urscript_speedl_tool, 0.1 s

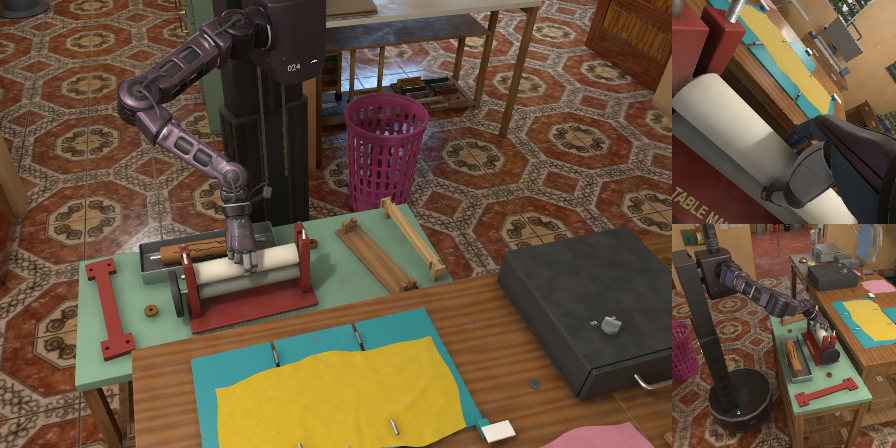R -182 958 939, -9 100 -3, 31 -1 -95, 40, tips 12 11 105, 20 64 105, 5 64 105, -8 35 48, -18 34 44. Base. Camera 1080, 1 66 75, 100 -2 0

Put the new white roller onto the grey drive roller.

speedl(in_tool([0.000, 0.000, 0.000, 0.00, 0.00, 0.00]), a=5)
rq_move(148)
set_thumb([-0.010, -0.111, 0.010])
set_index([0.010, 0.071, 0.010])
set_middle([0.002, 0.071, 0.010])
set_ring([0.001, -0.009, 0.001])
set_little([0.000, 0.000, 0.000])
set_base([0.000, 0.000, 0.00])
